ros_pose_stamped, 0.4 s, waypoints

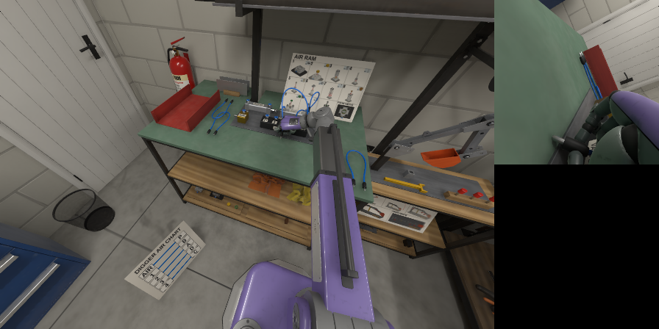R 730 264 833, 35 32 -88, -25 94 24, 0, tips 17 36 104, 19 57 104, 7 32 73, -8 28 68, -17 30 59. Base. Head 20 50. Camera 29 198 1394, 60 22 -77, 34 -94 0
pose: {position: {x: 0.7298, y: 0.2641, z: 0.8332}, orientation: {x: -0.102, y: 0.965, z: 0.144, w: 0.196}}
gripper: {position: 0.0000}
thumb: {thumb_x: 0.0171, thumb_y: 0.0359, thumb_z: 0.1042}
index: {index_x: 0.0194, index_y: 0.0575, index_z: 0.1035}
middle: {middle_x: 0.0068, middle_y: 0.0317, middle_z: 0.0734}
ring: {ring_x: -0.0079, ring_y: 0.0283, ring_z: 0.0675}
little: {little_x: -0.0167, little_y: 0.0298, little_z: 0.0588}
base: {forward: 0.0000, left: 0.0000, turn_left: 0.000}
head: {pan: 0.350, tilt: 0.874}

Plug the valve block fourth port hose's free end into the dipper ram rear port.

pose: {position: {x: 0.7305, y: 0.2683, z: 0.8531}, orientation: {x: -0.081, y: 0.973, z: 0.103, w: 0.189}}
thumb: {thumb_x: 0.0203, thumb_y: 0.0551, thumb_z: 0.0910}
index: {index_x: 0.0231, index_y: 0.0392, index_z: 0.0896}
middle: {middle_x: 0.0068, middle_y: 0.0323, middle_z: 0.0703}
ring: {ring_x: -0.0079, ring_y: 0.0284, ring_z: 0.0639}
little: {little_x: -0.0164, little_y: 0.0303, little_z: 0.0586}
base: {forward: -0.0001, left: 0.0002, turn_left: 0.000}
